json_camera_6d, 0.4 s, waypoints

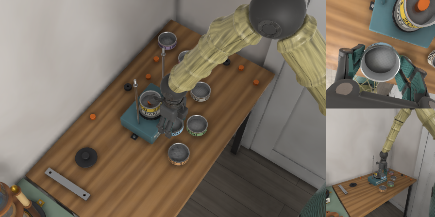R 32 52 1502, -1 51 86, 58 -70 42, 78. Camera 1458, 0 -52 -86
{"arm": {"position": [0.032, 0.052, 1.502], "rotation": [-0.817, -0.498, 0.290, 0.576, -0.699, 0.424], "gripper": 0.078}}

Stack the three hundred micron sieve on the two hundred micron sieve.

{"arm": {"position": [0.000, -0.023, 1.521], "rotation": [-0.818, -0.495, 0.293, 0.576, -0.704, 0.416], "gripper": 0.068}}
